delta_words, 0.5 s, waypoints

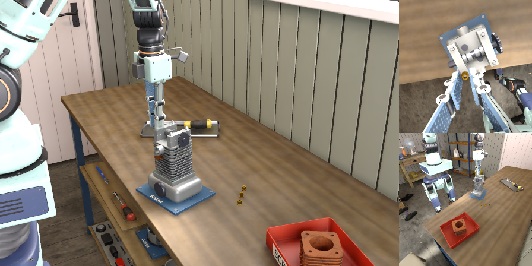R -126 454 1098, 0 100 0, 54 0 -84, 17. Base. Camera 680, -1 41 91, 100 3 0

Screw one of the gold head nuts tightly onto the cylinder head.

R right 0 ccw 64
